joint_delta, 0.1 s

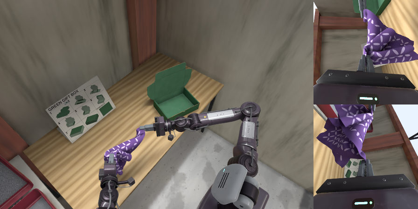R joints 111 74 -121 122 7 -3 6, 572 -117 1150, 71 70 -9, 14 -2 99, 2. L joints 122 72 -108 125 -25 -2 10, 553 108 1200, 69 -65 -32, -15 30 -94, 3. Torso joints 708. Base. Camera 144 302 2073, 39 -50 -77, -77 -63 1

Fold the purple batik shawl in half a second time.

R522521506514475524427499 L479522503506520526552498 B500500500
